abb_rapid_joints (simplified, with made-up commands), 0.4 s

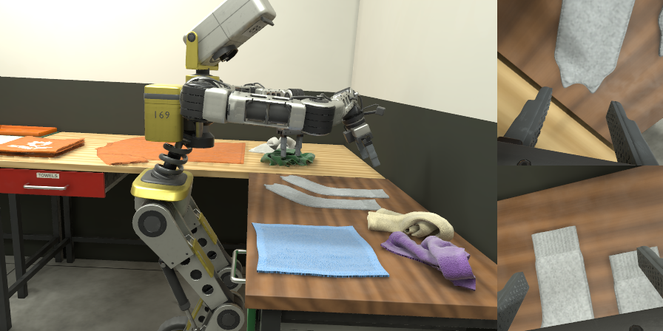R joints 85 12 -81 77 58 -86 66, 581 -16 934, 47 -2 -88, -3 -100 0, 110. L joints 84 59 -83 124 88 -93 3, 360 215 897, 0 0 -100, -88 -47 0, 56. Torso joints 353. Base. Camera 135 -1266 1184, 5 97 -22, 100 -4 5
T_ROB_R: MoveAbsJ [85.3,11.7,-80.9,77.5,58.0,-85.8,66.4], v10, fine, tool0;
T_ROB_R: g_MoveTo 110.0;
T_ROB_L: MoveAbsJ [83.7,59.3,-83.0,124.2,88.3,-92.8,3.0], v10, fine, tool0;
T_ROB_L: g_MoveTo 56.0;
Set_torso [353.0];
Set_base [0.0,0.0,0.0];

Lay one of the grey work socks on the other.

T_ROB_R: MoveAbsJ [84.2,10.2,-81.6,75.2,56.3,-83.7,66.0], v30, fine, tool0;
T_ROB_R: g_MoveTo 96.0;
T_ROB_L: MoveAbsJ [82.8,58.5,-83.6,123.8,87.1,-92.0,3.2], v10, fine, tool0;
Set_base [-0.1,0.0,0.0];
